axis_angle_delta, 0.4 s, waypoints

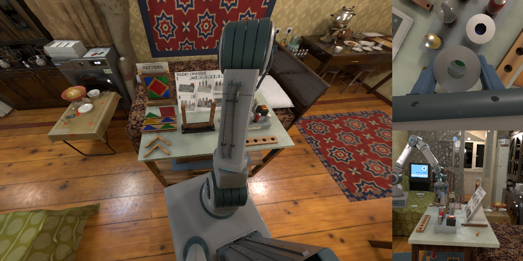R 461 -326 209, 16 -35 -92, -92 -40 -1, 54. Base. Camera -8 126 767, 56 -19 -81, -33 -95 0

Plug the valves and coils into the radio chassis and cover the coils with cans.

position: -0.4 -0.3 -6.5; rotation: -0.20 0.29 -0.94 0.1; gripper: 4.4
base: 0.0 0.0 0.0
